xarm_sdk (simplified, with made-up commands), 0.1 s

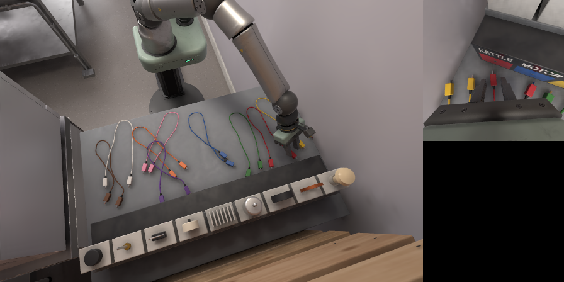R 704 375 38, 48 23 -85, 43 -90 0, 32. Camera 873 6 804, -35 10 -93, 29 96 0
arm.set_servo_cartesian([704.4, 375.3, 38.1, 180.0, -31.9, 25.3])
arm.set_gripper_position(251)

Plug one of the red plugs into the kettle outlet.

arm.set_servo_cartesian([708.6, 377.0, 23.5, 180.0, -31.9, 24.6])
